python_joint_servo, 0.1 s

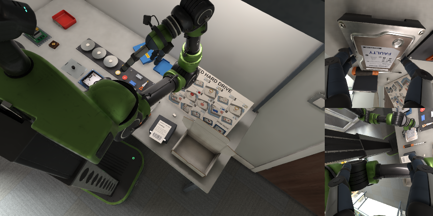R joints 16 64 126 -14 100 -11, 263 -209 1467, -36 39 -85, 83 -28 -49, 126, tips 0 -75 146, 12 74 147, -12 74 147. L joints -41 -15 117 -7 -57 -135, 356 -68 872, -5 -41 -91, 99 -12 0, 95, tips 0 56 146, 12 -57 147, -12 -57 147. Torso joints 670. Base. Camera -94 -437 2034, 39 15 -91, 45 -89 5
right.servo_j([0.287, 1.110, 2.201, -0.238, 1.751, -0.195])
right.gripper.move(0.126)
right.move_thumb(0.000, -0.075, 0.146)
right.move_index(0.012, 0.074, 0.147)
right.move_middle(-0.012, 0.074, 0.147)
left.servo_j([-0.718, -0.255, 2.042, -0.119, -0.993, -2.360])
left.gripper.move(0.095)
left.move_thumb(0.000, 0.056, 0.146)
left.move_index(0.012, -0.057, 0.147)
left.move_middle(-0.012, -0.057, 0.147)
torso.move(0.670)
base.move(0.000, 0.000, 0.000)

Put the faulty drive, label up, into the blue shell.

right.servo_j([0.260, 0.903, 2.138, -0.259, 1.662, -0.314])
left.servo_j([-0.719, -0.256, 2.042, -0.120, -0.992, -2.359])
left.gripper.move(0.080)
left.move_thumb(0.000, 0.020, 0.142)
left.move_index(0.012, -0.025, 0.145)
left.move_middle(-0.012, -0.025, 0.145)
